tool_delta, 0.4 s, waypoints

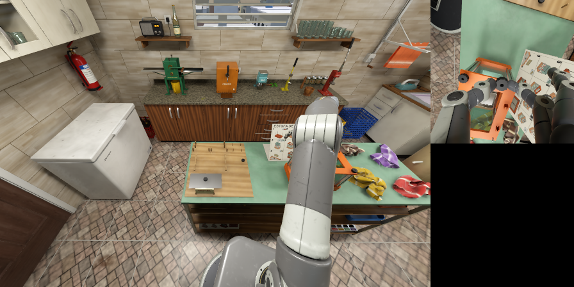R 502 630 590, -1 100 3, -17 -3 99, 19, tips 0 -23 175, 30 94 176, 0 19 178, -30 95 175. Base. Camera 935, 0 72 70, 100 0 0

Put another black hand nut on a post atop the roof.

R498501501501499501485t500510496m500483493r500500500 B548497418
